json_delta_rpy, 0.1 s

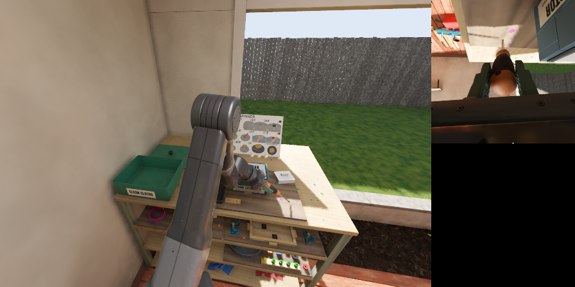R 323 -513 982, -27 -70 -66, 94 -34 -2, 33. Camera -87 -41 1577, 77 -37 -52, -43 -90 0

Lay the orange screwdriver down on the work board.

{"arm": {"position": {"x": 0.7, "y": 2.5, "z": -3.3}, "rotation": {"roll": 1.3, "pitch": -0.4, "yaw": -0.3}, "grip": 0.25}}
